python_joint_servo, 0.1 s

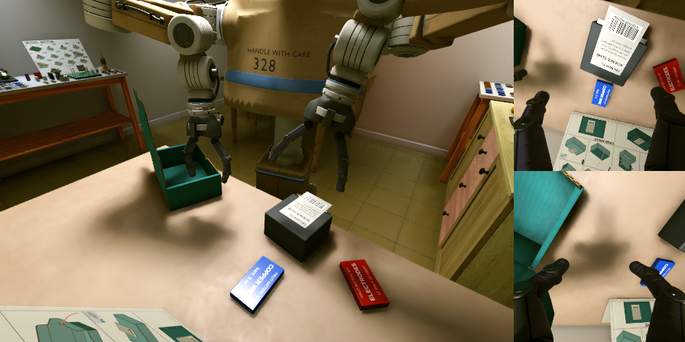R joints 100 18 -104 119 -72 -9 104, 351 -118 131, 18 10 -98, 6 99 12, 78, tips 0 -47 146, 0 47 147. L joints 109 26 -99 124 -69 1 98, 349 121 201, 17 -22 -96, 4 98 -21, 126, tips 0 75 146, 0 -74 147. Torso joints 547. Base. Camera 774 169 465, -79 -29 -54, -35 93 2
right.servo_j([1.749, 0.311, -1.822, 2.075, -1.249, -0.159, 1.814])
right.gripper.move(0.078)
right.move_thumb(0.000, -0.047, 0.146)
right.move_index(0.000, 0.047, 0.147)
left.servo_j([1.905, 0.457, -1.725, 2.173, -1.209, 0.025, 1.713])
left.gripper.move(0.126)
left.move_thumb(0.000, 0.075, 0.146)
left.move_index(0.000, -0.074, 0.147)
torso.move(0.547)
base.move(0.000, 0.000, 0.000)

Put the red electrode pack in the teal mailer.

right.servo_j([1.748, 0.313, -1.822, 2.075, -1.248, -0.161, 1.812])
right.move_index(0.000, 0.048, 0.147)
left.servo_j([1.905, 0.454, -1.726, 2.170, -1.210, 0.027, 1.712])
left.move_index(0.000, -0.074, 0.146)
base.move(0.001, 0.003, 0.034)
